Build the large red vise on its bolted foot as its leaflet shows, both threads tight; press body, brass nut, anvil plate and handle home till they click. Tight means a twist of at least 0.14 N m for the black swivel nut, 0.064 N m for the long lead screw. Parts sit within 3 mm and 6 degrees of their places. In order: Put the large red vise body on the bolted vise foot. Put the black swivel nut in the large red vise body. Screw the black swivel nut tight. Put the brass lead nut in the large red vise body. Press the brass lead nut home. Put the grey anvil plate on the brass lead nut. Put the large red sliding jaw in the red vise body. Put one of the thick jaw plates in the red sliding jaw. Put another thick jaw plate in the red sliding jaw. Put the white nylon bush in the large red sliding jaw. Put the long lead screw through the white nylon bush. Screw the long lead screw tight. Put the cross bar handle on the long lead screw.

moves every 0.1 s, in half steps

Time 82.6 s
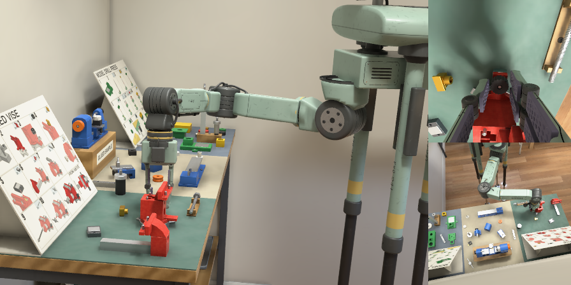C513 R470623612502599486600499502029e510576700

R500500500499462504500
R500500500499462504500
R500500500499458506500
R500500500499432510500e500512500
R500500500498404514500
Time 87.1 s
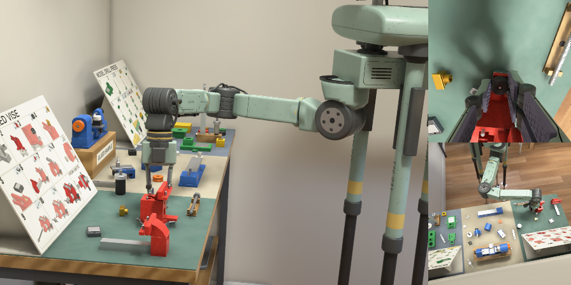C513 R470623612502599486600498501023e510576700

R500498500500506498500
R500498500500478502500
R500500500499464504500
R500502500499462506500
R500502500499462506500
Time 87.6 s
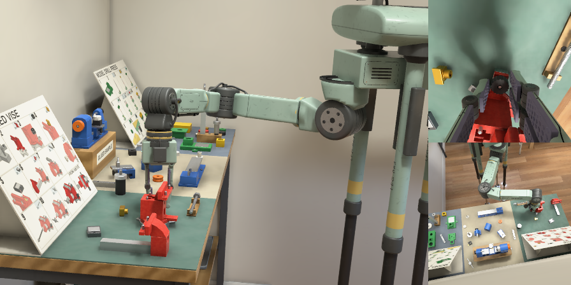C513 R470623612502599486599500516029e510576700

R502500500499458506500
R500500500499432510500
R500500500498404514500e500512500
R500500500498392516500
R500500498498388516500
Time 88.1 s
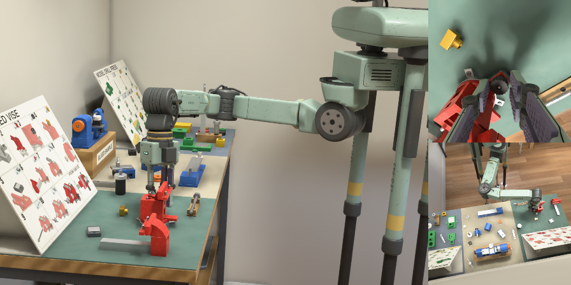C513 R470623612502599486565509575029e510578700

R500498500498386516500
R500500500498398514500
R500500500499434510500
R500500500499474504500
hold
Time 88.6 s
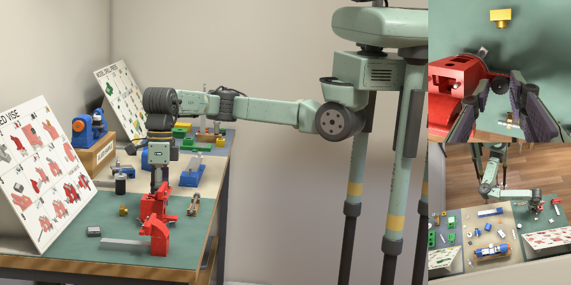C513 R470623612502599486498514599029e510578699

hold
R500500500501546492492e500502500
R500500500502592486500
R500500500502612484500
R500500500502612484500e500494500
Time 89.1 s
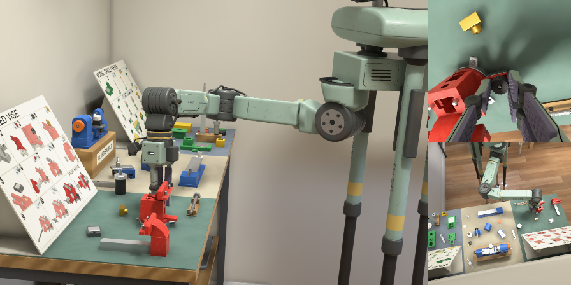C513 R470623612502599486550511586024e510578699

R500500500502612484500
R500500500502612484497
R500500500504612484500e500496500
R500500500504600484506
R502500500501548492500
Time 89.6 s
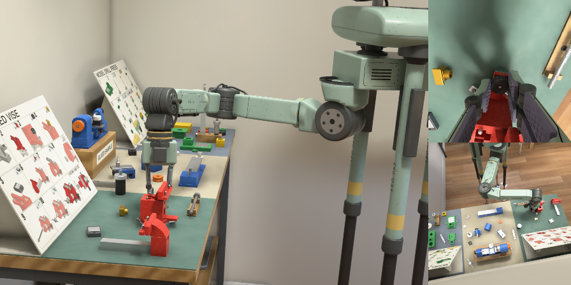C513 R470623612502599486600498503025e510576699

R500500500500496500500
R500500500499468504500
R500500500499462506500
R500500500499464506500
R500500500499458506500
